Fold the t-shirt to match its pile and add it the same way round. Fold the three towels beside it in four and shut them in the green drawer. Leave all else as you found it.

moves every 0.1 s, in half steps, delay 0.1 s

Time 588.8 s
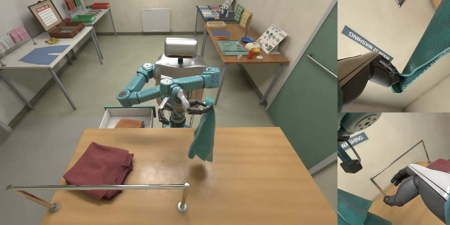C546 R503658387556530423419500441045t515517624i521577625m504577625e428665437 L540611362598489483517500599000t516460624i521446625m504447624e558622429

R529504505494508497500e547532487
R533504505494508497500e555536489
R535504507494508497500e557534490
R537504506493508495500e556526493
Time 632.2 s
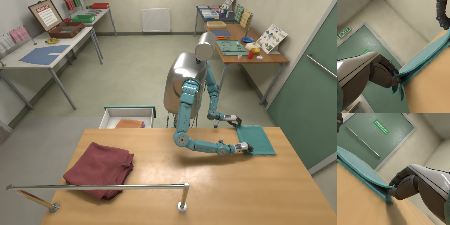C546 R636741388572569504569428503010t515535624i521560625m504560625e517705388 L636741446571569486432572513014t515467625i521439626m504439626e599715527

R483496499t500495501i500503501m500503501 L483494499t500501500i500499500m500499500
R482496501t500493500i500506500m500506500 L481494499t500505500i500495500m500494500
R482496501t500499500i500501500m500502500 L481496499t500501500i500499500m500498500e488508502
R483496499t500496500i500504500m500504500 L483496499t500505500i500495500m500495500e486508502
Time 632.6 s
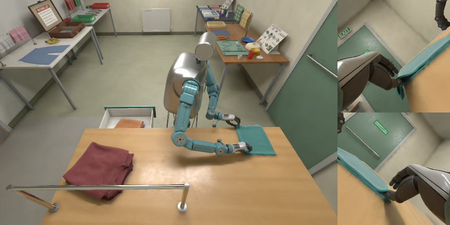C546 R633740388572569504569428503022t515528624i521565625m504565625e514704388 L633740445571569486432572513021t515471625i521436626m504435626e598716526

R483496499t500498500i500502500m500502500 L483496499t500502500i500499500m500499500
R484496501t500496500i500504500m500504500 L483496499t500504500i500496500m500496500
R485494500t500498500i500502500m500502500 L485496498501500502500t500502500i500499500m500499500e488508502
R487492500501500502500t500497500i500503500m500503500 L487492500t500504500i500496500m500497500e488506502
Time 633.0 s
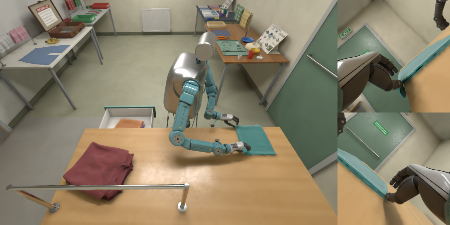C546 R629739388572569504569428503028t515525624i521568625m504569625e510703388 L629739445571569486432572513027t515474624i521432626m504432626e596717526

R487490500 L487488500t500502500i500498500m500499500
R489488499t500497500i500503500m500502500 L489486499t500503500i500497500m500497500
R492488500499500502500m500502500 L491490498501500502500
R494490500 L494490500t500502500i500498500m500498500
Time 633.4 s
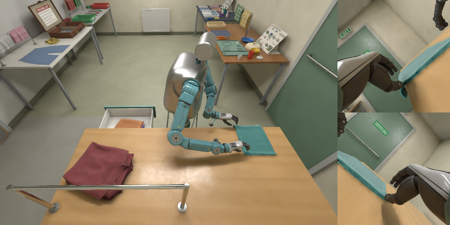C546 R626736388571570503570429503034t515522624i521572626m504571625e507701387 L626736445570570487431571514034t515477624i521429626m504429626e594718526

R496492499 L496492499
L498496501
hold
hold
hold
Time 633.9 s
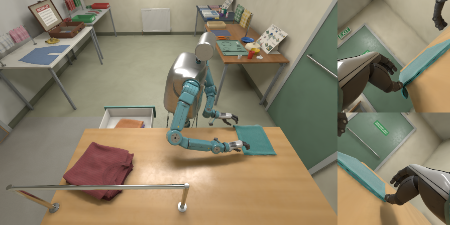C546 R626735388571570503570429504035t515522624i521572626m504572625e506700387 L626735445570570487431571514036t515478624i521428626m504428626e594718526

R506490505t500499500i500501500m500501500 L507490502500504500500t500501500i500499500m500499500
R511478507t500497500i500502500m500502500 L518480503500506500500t500502500i500498500m500498500
R516466512500502500500 L527468507498508501500t500503500m500497500
R522462516501504502500i500502500m500502500 L532462509498510501500
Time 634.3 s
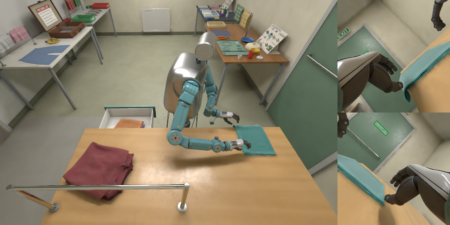C546 R627732389571570503570429503038t515520624i521573626m504573625e507700386 L628732445569570484431571516038t515479624i521426626m504427626e596717527

R523466522t501497500i500503500m500503500 L536464514500510500500t500503500i500498500m500497500
R522472525500504500500 L534472517500512500500
R519482530t500497500i500503500m501503500 L532484517500510500500t501503500i500497500m500497500
R516490533501504498500t500498500 L529492521500506500500t501502500m500499500e530492531
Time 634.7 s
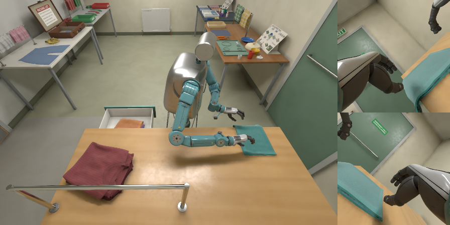C546 R632725393571571501571429501044t515517624i522576626m504576625e509702388 L635726448567571478432571521043t515482624i521424626m504424626e603716534

R515496535501504498500t500497500i500503500m500503500 L528496523499504498500t500503500i500497500m500497500
R515498537499504498500m500502500 L526498525499504498500t500502500m500499500
R515496542499504498500t500497500i500503500m500503500 L527498527499504498500t500503500i500497500m500497500
R515496543499504498500 L526498530499504498500
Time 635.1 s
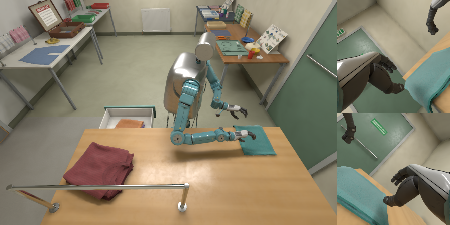C546 R636724401572570499570428499050t515515624i522579626m504579626e512710394 L641725453567570476434571523049t515485624i521421626m504421626e609715541

R514498548t500497500i500503500m500503500 L525498534499504498500t500504500i500497500m500497500
R514498552500504500500 L522498537499506498500t500502500
R512498553499504498500t500497500i500503500m500503500 L520498540t500503500i500497500m500497500e521490550
R509498558499504498500 L521498542500504500500
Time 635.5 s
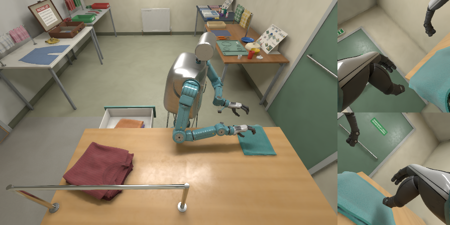C546 R639724412572569497569428497055t515512624i522582626m504582625e516719404 L646724461567569473436572525055t515488624i521419626m504418626e612714551

R510498560t500497500i500503500m500503500 L520498544499504498500t500504500i500496500m500496500
R508498562501504498500 L518498547498506499500t500502500i500498500m500498500
R507498565501504498500t500496500i499503500m500503500 L517500551t500504500i500497500m500497500
R504500570499504498500t500497500 L514500554499504498500e508482562
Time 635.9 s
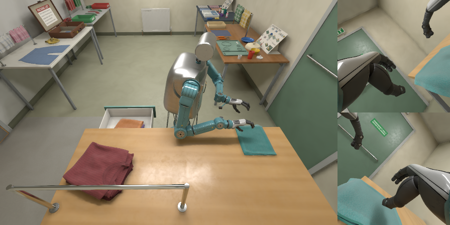C546 R641723425573568495568427495061t515509624i522585626m504585625e519726419 L650724471566568470437573527061t515491624i522415626m504415626e616712563

R503500572t500496500i500503500m500503500 L512500555499504498500t500504500i500497500m500497500
R501500575500502500500 L510500555499504498500
R500500571500504500500t500497500i500503500m500503500 L508500554499504498500t500503500i500497500m500497500
R501500565499504498500 L505500551499504498500i500497500m500497500
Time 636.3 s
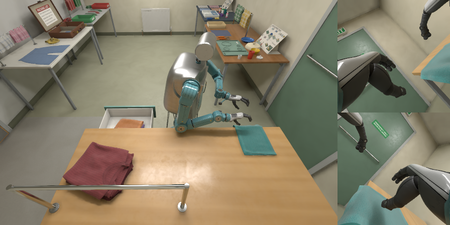C546 R641723442573568493567426493068t515505624i521588626m504589625e521730441 L653724484566567467439574529068t515495624i522412626m504412626e616707580

R500500554m500502500 L504500541500504500500
R497500540e498496534 L503500530e500482534
R498500521e499498511 L501500516e503488516
hold
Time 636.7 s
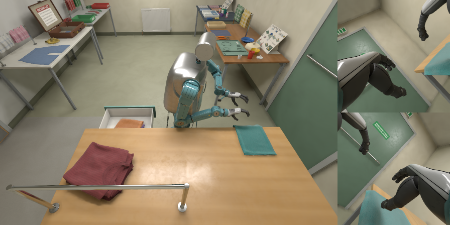C546 R641723451574567492567426493071t515504624i521590626m504590625e520729450 L653724491566567466440574530071t515496624i522410626m504410626e615704587

hold
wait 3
L502502499
hold
hold
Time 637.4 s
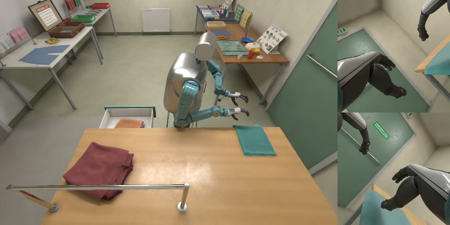C546 R641723451574567492567426493071t515504624i521590626m504590625e520729450 L654724491566567466440574530071t515496624i522410626m504410626e615704587

hold
Re502500493
Re502502479
Re503502470
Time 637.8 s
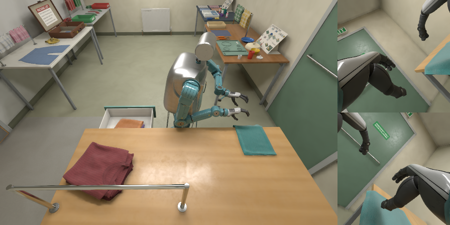C546 R641723451574567492567426493071t515504624i521590626m504590625e520729448 L654724491566567466440574530071t515496624i522410626m504410626e615704587

Re504502478
hold
hold
hold
B501503496
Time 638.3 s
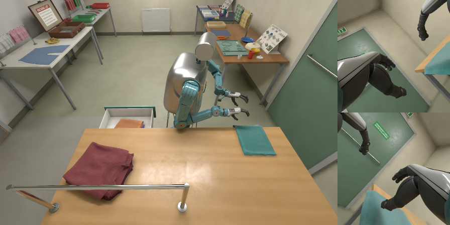C546 R641723451574567492567426493071t515504624i521590626m504590625e521730445 L654724491566567466440574530072t515496624i522410626m504410626e615704587

B503511486
R502500501500502500500 B506521474
B510532461
R501500502500500500500 B513540450
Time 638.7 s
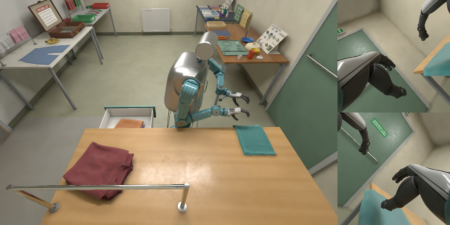C546 R641723450573567486566426487071t515504624i521590626m504590625e521730455 L657724489563567462442574534072t515496624i522410626m504410626e626704588

B515547441
B517553434
B519556429
R503502501 B520557427
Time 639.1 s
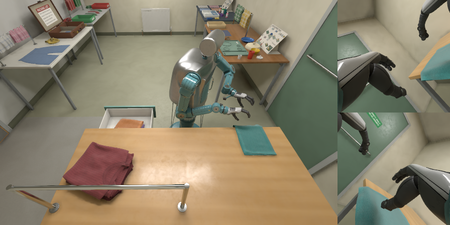C546 R642723449570567474563426476071t515504624i521590626m504590625e524730470 L665724484556567451449574544072t515496624i522410626m504410626e647704588

B520557428
B519555431
B517551436
B515545443
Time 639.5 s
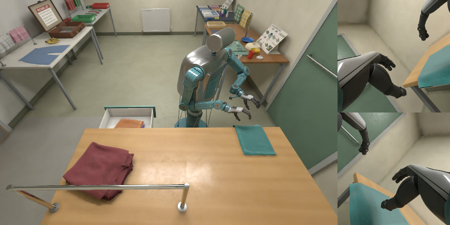C546 R644723447562567459556426463071t515504624i521590626m504590625e533730494 L674724476544567440460574554072t515496624i522410626m504410626e680704581

B512537453
B509528465
B506518477
B503508489
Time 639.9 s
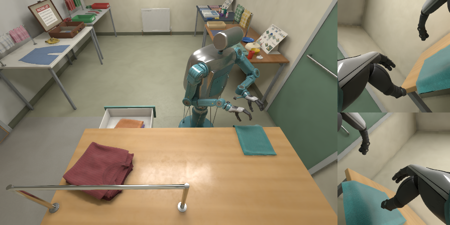C546 R645723445556567451551426456071t515504624i521590626m504590625e542730508 L678724471535567435467574559072t515496624i522410626m504410626e700704572

B500505493
B498512486
B498523473
B498534460
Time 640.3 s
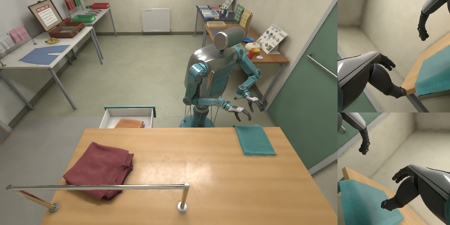C546 R644723445554567449548426454071t515504624i521590626m504590625e544730512 L677724469532567434470574560072t515496624i522410626m504410626e704704570

B497543449
B497550440
B498556434
B498560429
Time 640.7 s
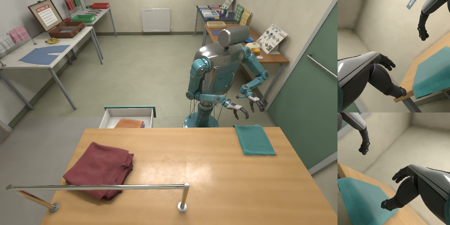C546 R641723450545567441540426447071t515504624i521590626m504590625e552730531 L678724468521567429480574564072t515496624i522410626m504410626e719704564

B498562427
B498562426
B498560428
B498556432
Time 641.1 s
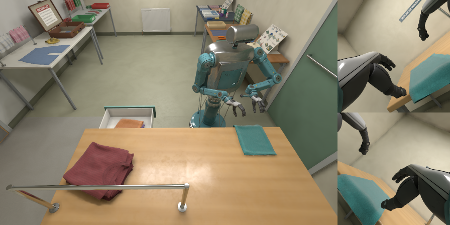C546 R638723458529567431526426438071t515504624i521590626m504590625e575730561 L679724466502567426497574567072t515496624i522410626m504410626e745704546

B498551438
B498545446
B498537456
B498527467
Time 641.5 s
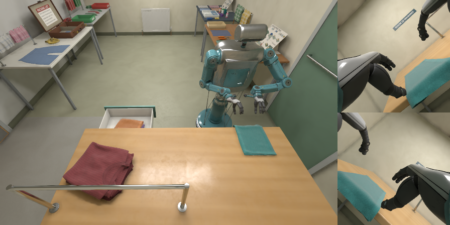C546 R637723463518567428516426435071t515504624i521590626m504590625e589730573 L679724464491567427508574567072t515496624i522410626m504410626e755704535

B499517478
B499507491
hold
hold
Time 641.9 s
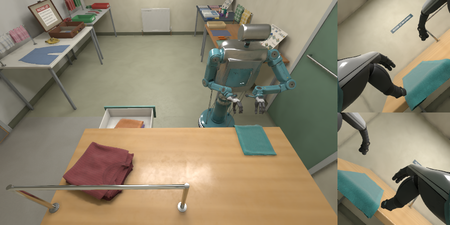C546 R637723465513567427512426434071t515504624i521590626m504590625e597730579 L679724464487567427511574566072t515496624i522410626m504410626e760704528

hold
hold
hold
hold
R502508500498500500500t500499500i500501500 L500508502498500500500t500501500
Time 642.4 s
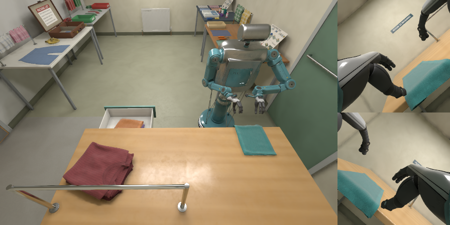C546 R637723465514567427512426434071t515504624i521590626m504590625e597730578 L678724464487567427511574566072t515496624i522410626m504410626e760704529

R504520500494500498500m500501500 L500518502494500500500i499499500m500499500
R506530502490500498500i500501500 L500528504490500502500
R506532502490500498500e524494522 L500532504490500502500
R504522500494500500500e498498506 L500522502
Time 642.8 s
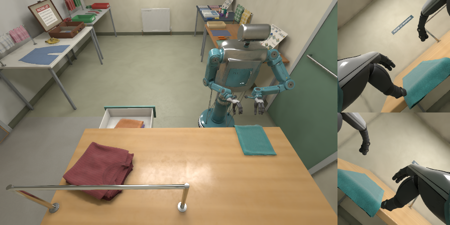C546 R638728465514563424511422438073t515503624i521591626m504591625e601729583 L678728464486563424511577562073t515497624i521409626m504409626e759706531

R502508500498500500500e468504490 L500508500498500500500
Re450506478
Re440504470
Re434500464
